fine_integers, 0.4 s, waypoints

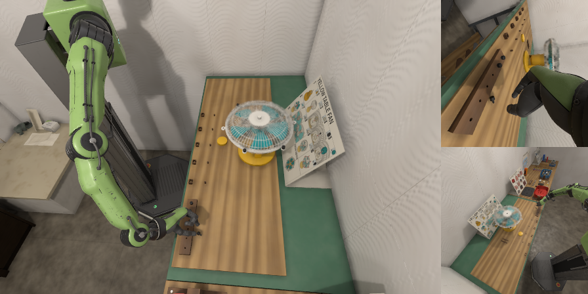R 188 -675 79, 53 -40 -74, 60 80 0, 9, tips 15 29 125, 15 63 125, 6 44 74, -10 41 66. Base. Camera 238 -970 887, 16 59 -79, 94 -34 -7
18790,-67544,7941,7638,23080,-2970,903,1511,2947,12468,1541,6316,12523,604,4384,7430,-1009,4055,6620,0,0,0

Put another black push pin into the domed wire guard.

18771,-67557,4250,7623,23091,-2936,900,1513,2930,12386,1478,6349,12532,598,4367,7347,-1008,4058,6558,-1,0,-1
